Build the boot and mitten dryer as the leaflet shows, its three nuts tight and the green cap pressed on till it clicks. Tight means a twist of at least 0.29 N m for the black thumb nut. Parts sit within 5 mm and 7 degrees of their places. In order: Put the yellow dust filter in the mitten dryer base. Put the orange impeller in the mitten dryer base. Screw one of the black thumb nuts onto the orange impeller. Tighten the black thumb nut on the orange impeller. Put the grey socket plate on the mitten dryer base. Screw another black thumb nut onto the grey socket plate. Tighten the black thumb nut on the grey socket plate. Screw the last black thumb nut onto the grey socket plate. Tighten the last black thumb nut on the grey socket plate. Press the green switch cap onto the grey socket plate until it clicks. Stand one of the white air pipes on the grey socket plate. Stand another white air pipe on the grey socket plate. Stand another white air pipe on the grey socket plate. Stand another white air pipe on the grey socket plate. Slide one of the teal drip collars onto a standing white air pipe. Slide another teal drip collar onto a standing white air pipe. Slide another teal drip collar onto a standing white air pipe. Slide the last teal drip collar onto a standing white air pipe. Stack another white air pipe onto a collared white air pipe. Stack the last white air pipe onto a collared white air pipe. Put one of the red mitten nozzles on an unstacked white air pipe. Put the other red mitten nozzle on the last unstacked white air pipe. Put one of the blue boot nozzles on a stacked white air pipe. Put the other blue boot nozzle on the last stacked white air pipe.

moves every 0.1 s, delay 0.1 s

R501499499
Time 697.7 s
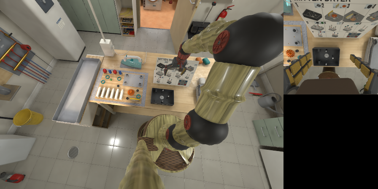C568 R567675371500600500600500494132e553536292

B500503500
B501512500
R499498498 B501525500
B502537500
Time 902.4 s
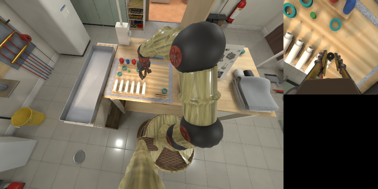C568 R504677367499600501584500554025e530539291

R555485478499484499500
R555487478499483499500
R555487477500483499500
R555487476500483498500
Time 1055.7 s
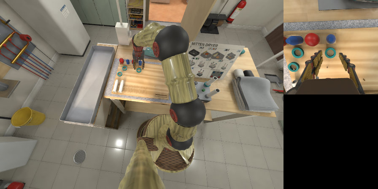C568 R491682397500600500599500488063e521555314

R500515500
R501520499
R501516500
R501509499
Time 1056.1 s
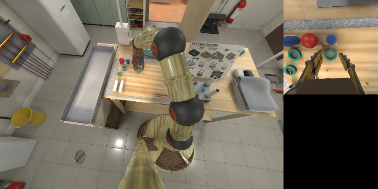C568 R491690397500600500599500488063e520558316

hold
hold
R501498498501500500460
R501499499500500500460
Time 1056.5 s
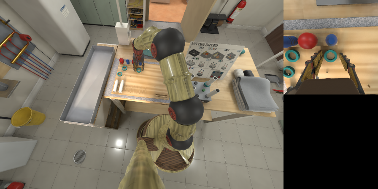C568 R491690397500600500599500488063e520558317

R501498499500500500460
hold
R501498499500500500460
R501498498500500500460
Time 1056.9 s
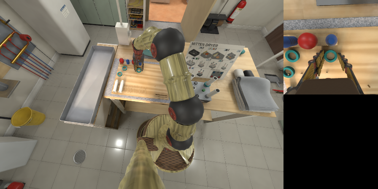C568 R491690397500600500599500488049e520558317

R501498499500500500490
R501498499500500500490
R501498499500500500490
hold
hold
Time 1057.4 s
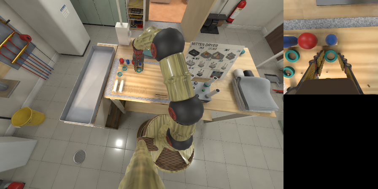C568 R491690397500600500599500488048e520558317

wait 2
R501489499
R503479498
R512469493
R523467486
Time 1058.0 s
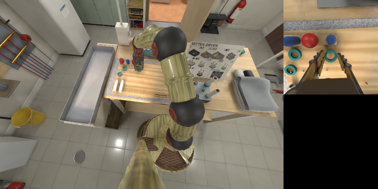C568 R492685397500600500599500488048e521556315

R535466481
R543467477
R547470475
R548472474
